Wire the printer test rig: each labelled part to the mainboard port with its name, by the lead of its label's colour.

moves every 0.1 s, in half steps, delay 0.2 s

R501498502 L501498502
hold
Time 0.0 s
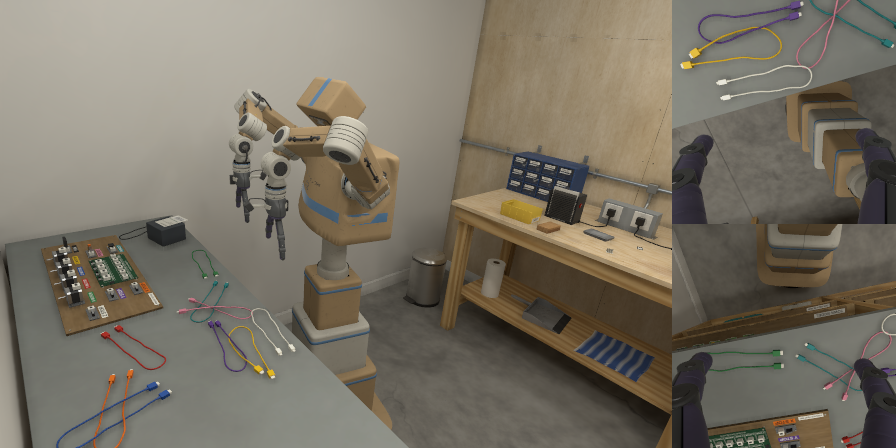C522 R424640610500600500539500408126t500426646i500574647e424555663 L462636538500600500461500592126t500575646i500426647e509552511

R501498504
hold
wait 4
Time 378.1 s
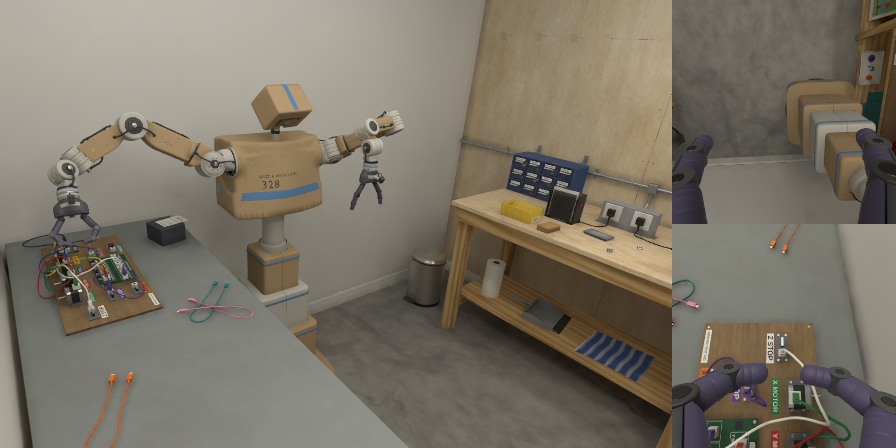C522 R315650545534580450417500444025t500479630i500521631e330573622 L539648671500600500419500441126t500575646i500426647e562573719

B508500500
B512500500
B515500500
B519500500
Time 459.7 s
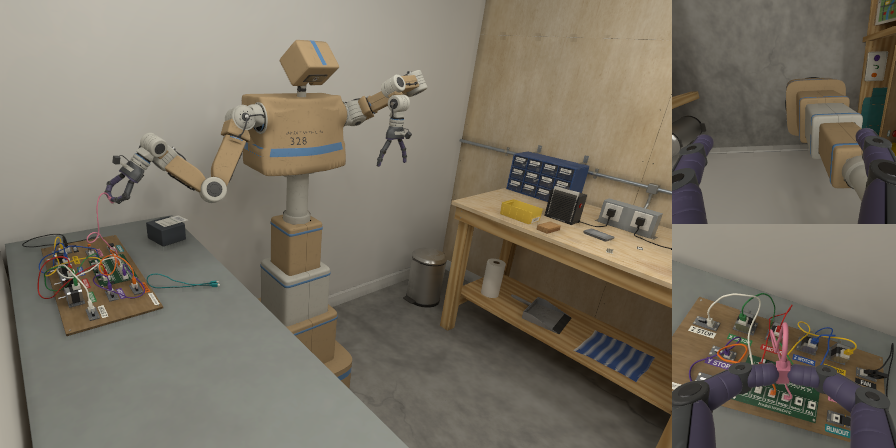C522 R318630592448573456424483563006t500488630i500511630e392630634 L564608694500600500420500440126t500575646i500426647e585533743

hold
hold
hold
hold
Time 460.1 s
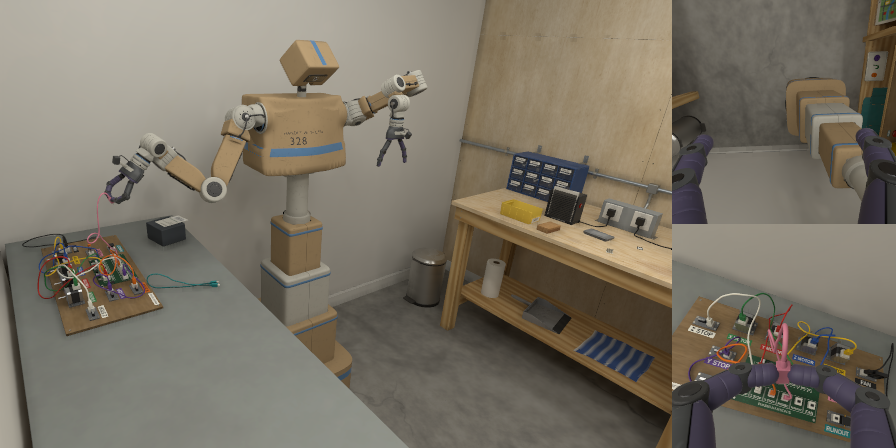C522 R318631592448573456424483563006t500488630i500511630e392630634 L564608694500600500420500440126t500575646i500426647e585533743

R494502507496502499500
R483510510492504500500
R465528518484506500500
R449544524478508499500
R438558534473512502500
R434572541469514507500
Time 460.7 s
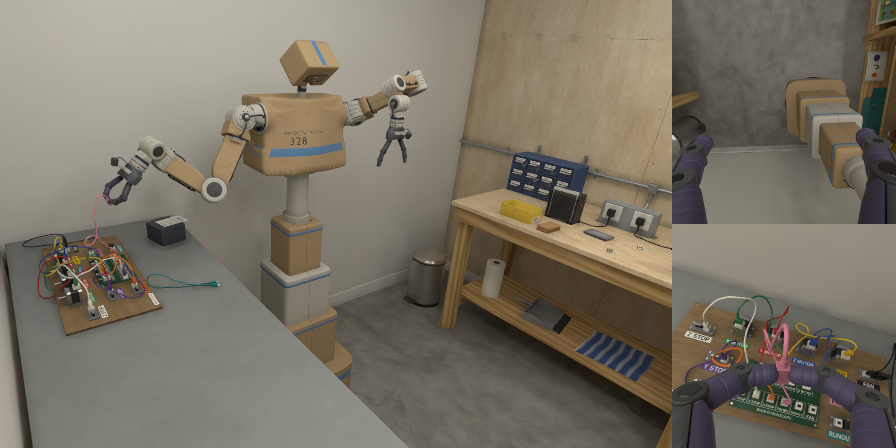C522 R313635594447570452426489566006t500488630i500511630e392632638 L564608694500600500420500440126t500575646i500426647e585533743

R444582552472512512500
R460590562478512515500t500515490i500475480
R477592568483514518500
R488598571485516519500
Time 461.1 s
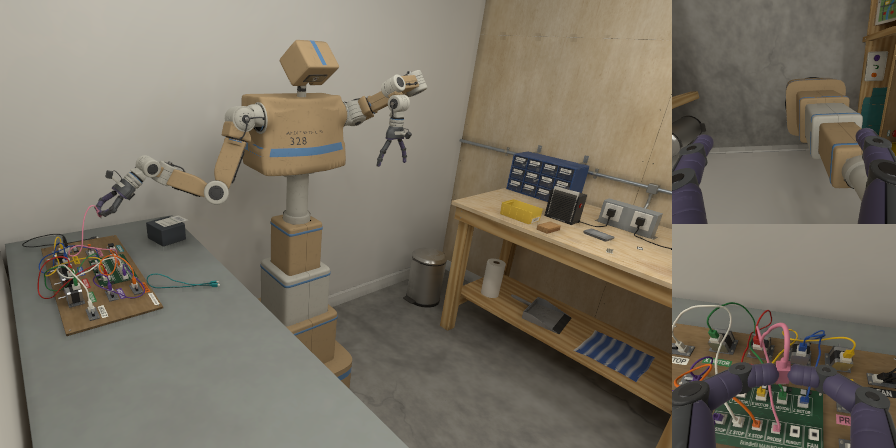C522 R300651602440557444432500573006t500488630i500511630e395639653 L564608694500600500420500440126t500575646i500426647e585533743

R500598568487516517500
R504596557490514514500
R505584538495510511500
R505576522
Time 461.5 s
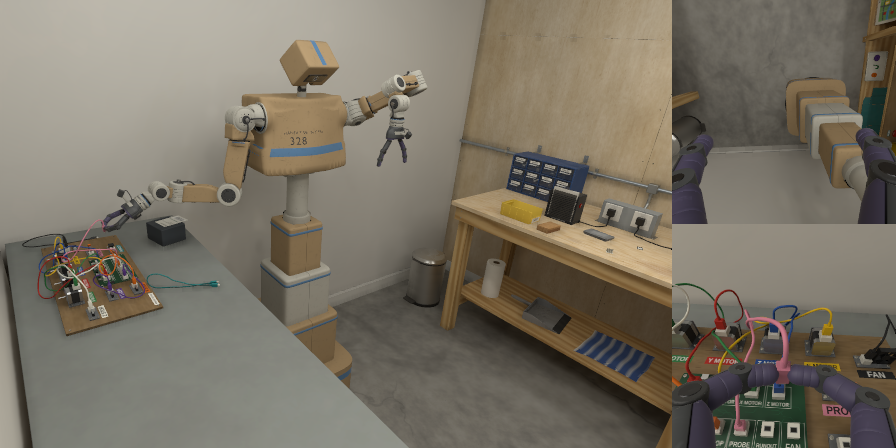C522 R298670615428544446440500580006t500488630i500511630e404642662 L564608694500600500420500440126t500575646i500426647e585533743

R504554509
R501534504
R500512502
R500502502
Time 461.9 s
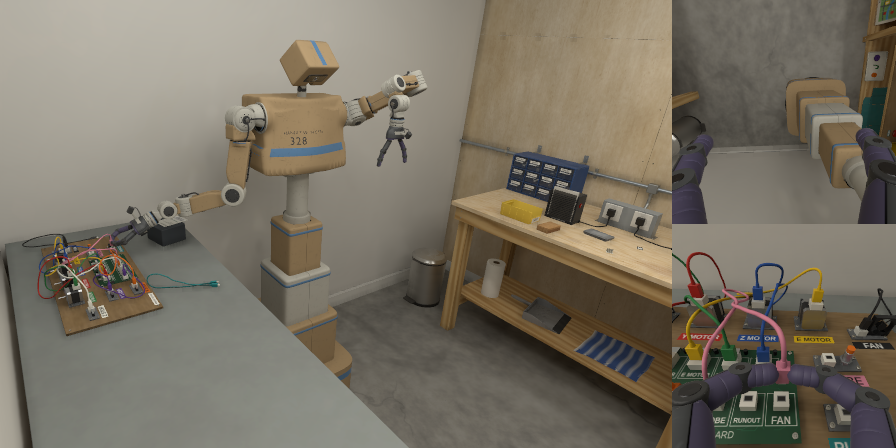C522 R298685619425541448442499582006t500488630i500511630e404642664 L564608694500600500420500440126t500575646i500426647e585533743

hold
hold
R500510502
R498524501500500502500
R498524501
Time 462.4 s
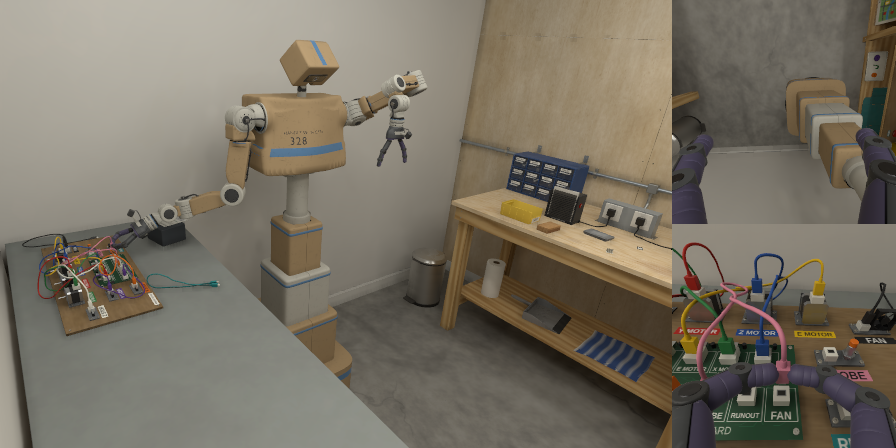C522 R298686619425541448442499582006t500488630i500511630e404642664 L564608694500600500420500440126t500575646i500426647e585533743

R500514502
R501506502
R500502502
R500502502
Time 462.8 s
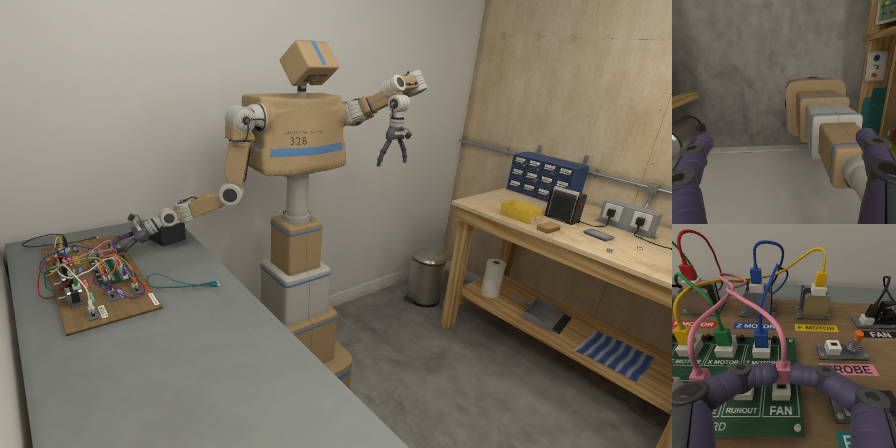C522 R298690619425540448442498582006t500488630i500511630e402642665 L564608694500600500420500440126t500575646i500426647e585533743

R500502502
R500504502
R500504502
R500506502
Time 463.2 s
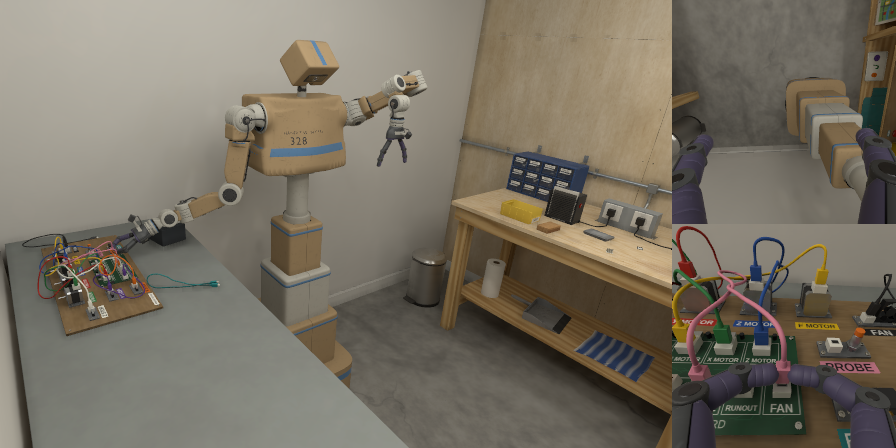C522 R298691619425540448442498582006t500488630i500511630e402642665 L564608694500600500420500440126t500575646i500426647e585533743

R500506502500500498500
R498508501501500496500
R498510501501500494500
R500512502503502495500
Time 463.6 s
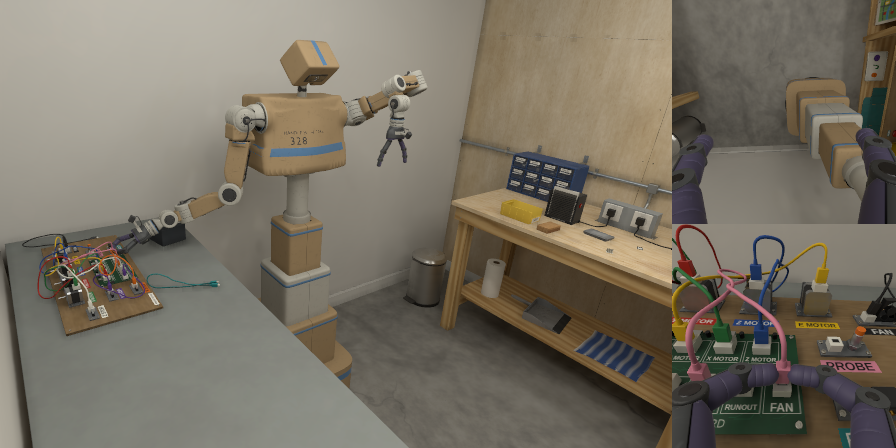C522 R298692619425540448442498582006t500488630i500511630e401642665 L564608695500600500420500440126t500575646i500426647e585533743

R500510502503502495500
R500512502503500495500
R498514501
R498516501503500495500t500515492
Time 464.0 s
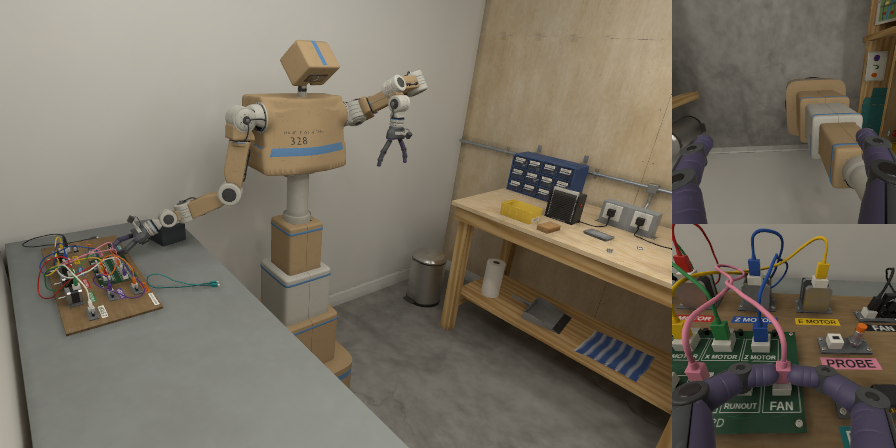C522 R298692619425543449443499582006t500488629i500510630e401642664 L564608695500600500420500440126t500575646i500426647e585533743

R498516500503500495500
R498512500503500495500
R498514500
R498514500501500496500
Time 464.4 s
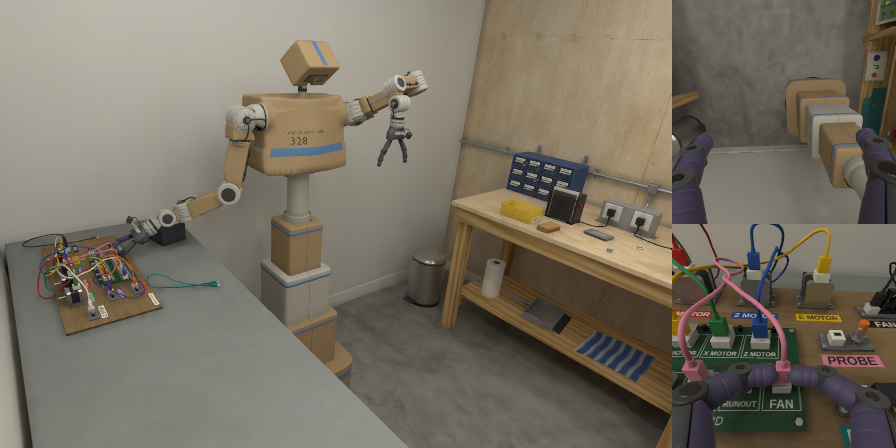C522 R298693619427545450443498582006t500488629i500510630e400642664 L564608695500600500420500440126t500575646i500426647e585533743

hold
hold
R500506500t500508496i500486492
R500500500t500501500i500499500
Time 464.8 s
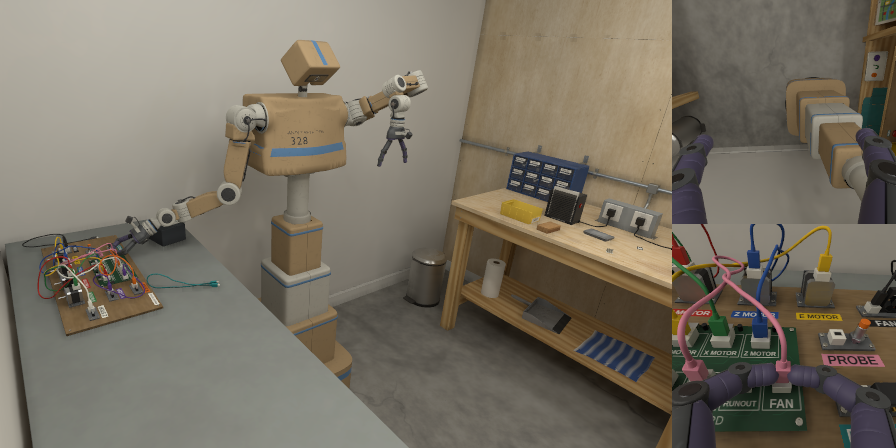C522 R298693619427546450443499582006t500488629i500511630e400642664 L565608695500600500420500440126t500575646i500426647e585533743

R500498500t500498500i500502500
R501498502t500495500i500504500
R505496505t500491502i500508500
R510492509t500492500i500509500
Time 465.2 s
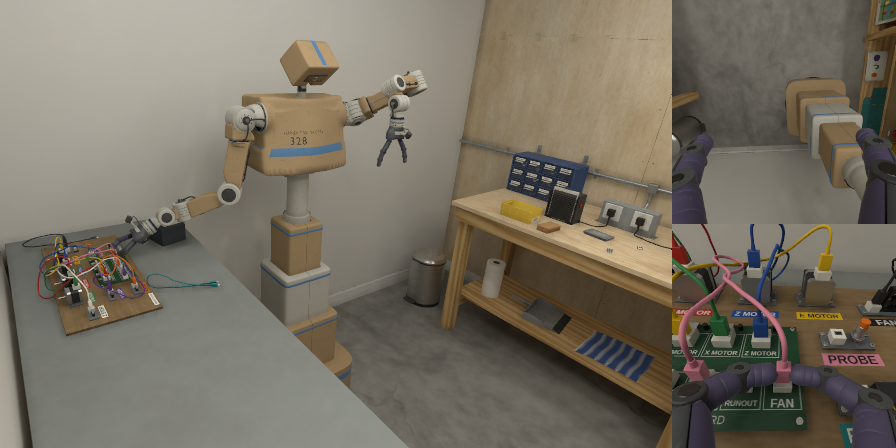C522 R298693619428547450443499582011t500485630i500513630e401642664 L564608694500600500420500440126t500575646i500426647e585533743

R517482515t500496500i500506500
R522478518
R516482512500500500500t500501500
hold
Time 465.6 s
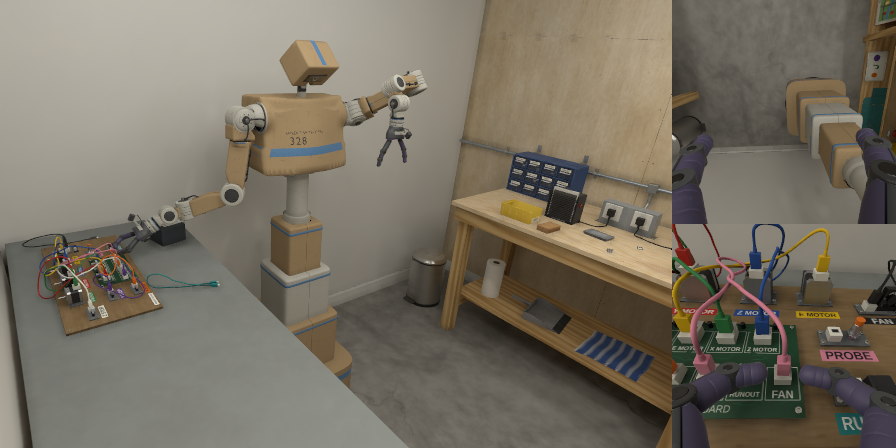C522 R302691621428548450443499582026t500478630i500521630e406643665 L564608694500600500420500440126t500575646i500426647e585533743

hold
hold
hold
hold
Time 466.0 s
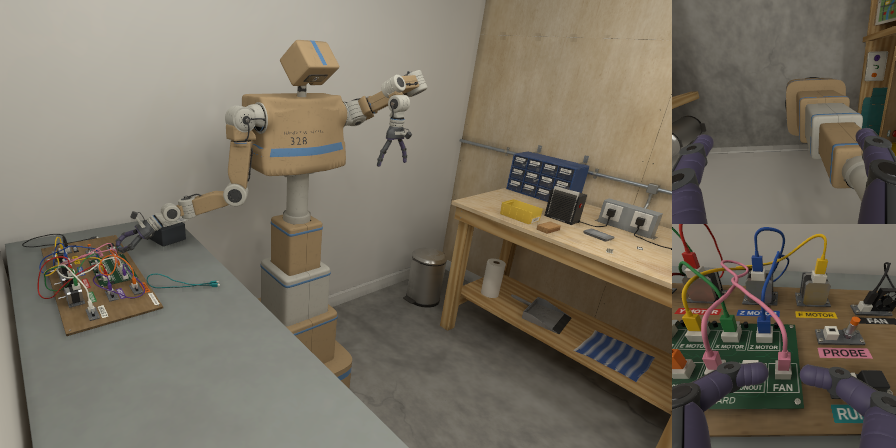C522 R302690621428548450443499582025t500479630i500521630e407643666 L564608694500600500420500440126t500575646i500426647e585533743

R498500501
hold
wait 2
R503486505
R506472508
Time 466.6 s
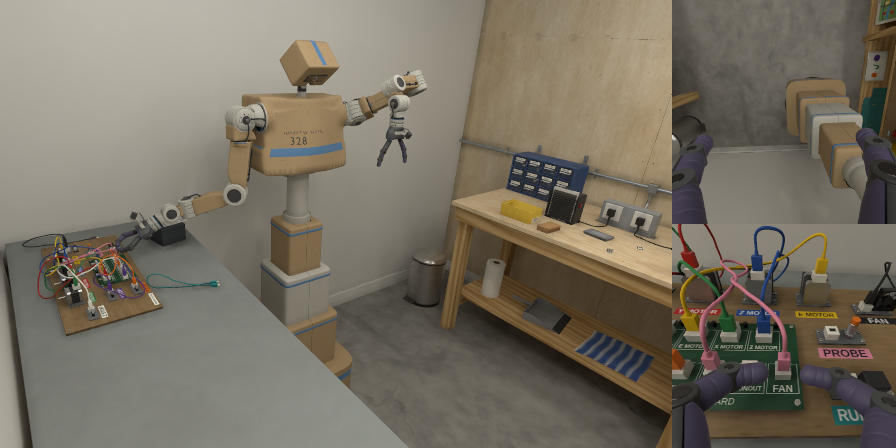C522 R302690621428548450443499582025t500479630i500521630e406643665 L564608694500600500420500440126t500575646i500426647e585533743

R509450504500498502500
R509432498499492506500
R503428478499480512500
R496432458497468520500
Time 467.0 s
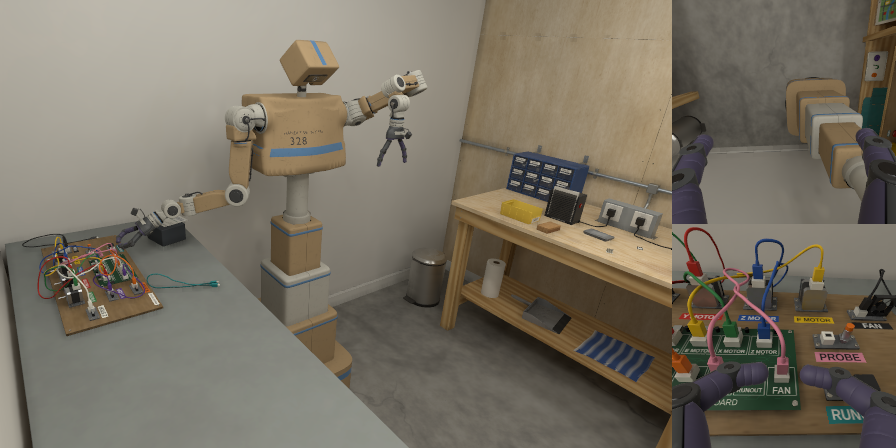C522 R304683622428547449442498581025t500479630i500521630e409643667 L564608694500600500420500440126t500575646i500426647e585533743

R494444443496460524500
R493452436496454524500
R500456434499450520500e423488520
R505454437500448516500e416482516
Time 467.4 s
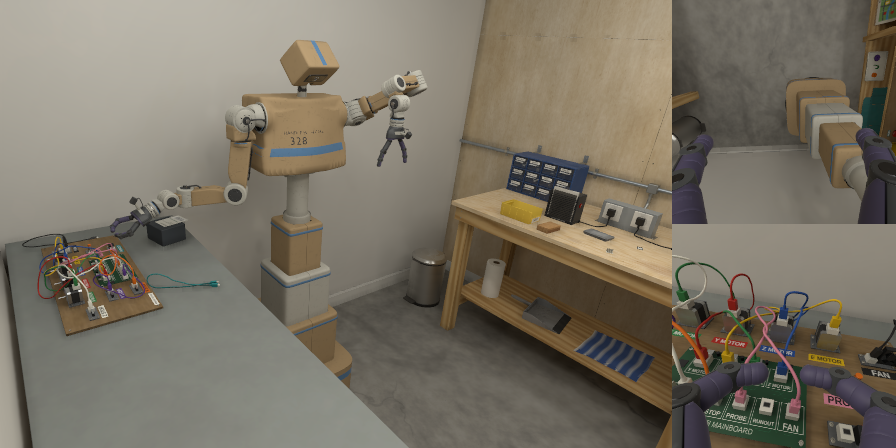C522 R303670612435536433426490566025t500479630i500521630e401642671 L564608694500600500420500440126t500575646i500426647e585533743

R511450439501448515500e412474515
R514448442502448515500
R520442443504448516500
R526436445504450516500
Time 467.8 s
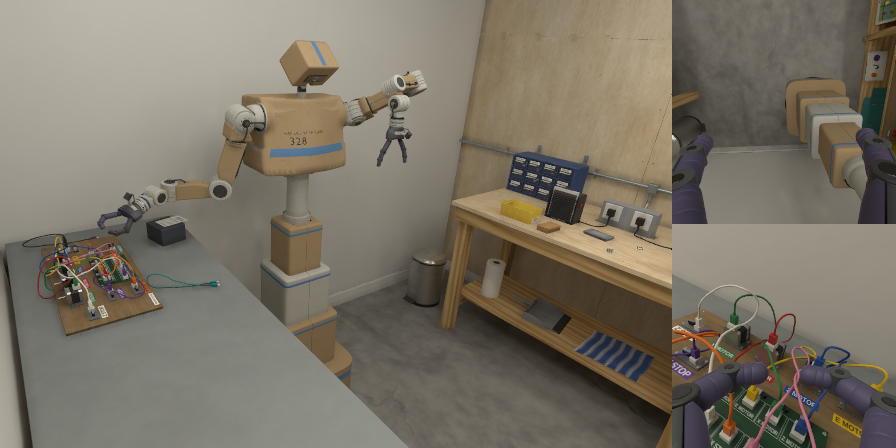C522 R305660598459530414409479535025t500479630i500521630e383637674 L564608694500600500420500440126t500575646i500426647e585533743

R532428444504448517500
R534424445503448519500
R538420446503448521500e412426489
R544422449505450520500e416416491
